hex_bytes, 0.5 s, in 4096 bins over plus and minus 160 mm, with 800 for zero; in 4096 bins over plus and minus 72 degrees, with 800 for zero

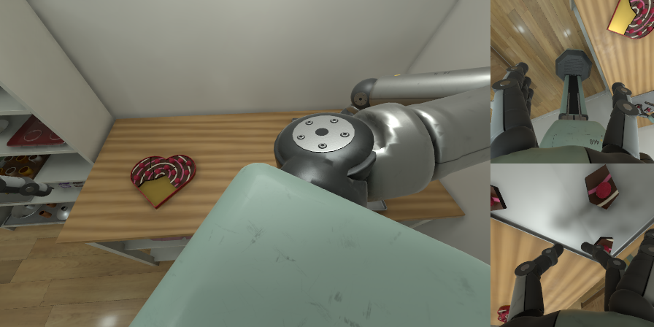R 290 588 393, -4 100 -4, 56 -1 -83, 27, tips 0 -23 145, 23 103 129, 0 22 147, -23 102 129. L -334 238 61, 0 100 0, 50 0 87, 126, tips 0 76 145, 23 -74 147, 0 -74 147, -23 -74 147. Base. Head -60 54. Camera 1464, 0 81 58, 100 0 0

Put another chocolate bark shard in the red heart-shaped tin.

B32A4F87780D834941C6F800800800800800800800800800800800800805803801800800800000800800800800800800800800800800800800800800800800800
